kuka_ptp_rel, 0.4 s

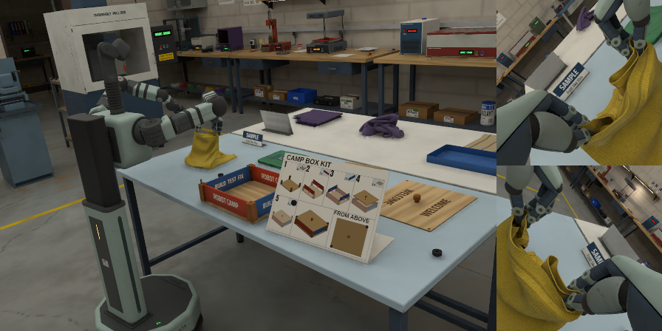R joints 103 31 83 93 54 11 -46, 588 -56 973, 1 16 -99, 94 35 6, 0, tips 13 33 106, 20 43 106, 4 44 106, -11 38 102. L joints 125 26 48 98 30 2 -32, 587 80 971, 1 -15 -99, -94 32 -6, 0, tips 12 -35 104, 19 -42 106, 4 -45 104, -10 -38 102. Torso joints 706. Base. Camera -1055 -1706 1613, 71 62 -34, 63 -77 -10

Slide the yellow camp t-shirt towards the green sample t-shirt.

R: PTP_REL {A1 -0.03, A2 -0.08, A3 -0.02, A4 -0.15, A5 -0.03, A6 -0.04, A7 -0.06}
R: GRIP(0.6)
L: PTP_REL {A1 -0.07, A2 -0.01, A3 -0.02, A4 -0.12, A5 -0.04, A6 -0.06, A7 -0.06}
SET_base({forward 16.7, left 0.1, turn_left 0.00})
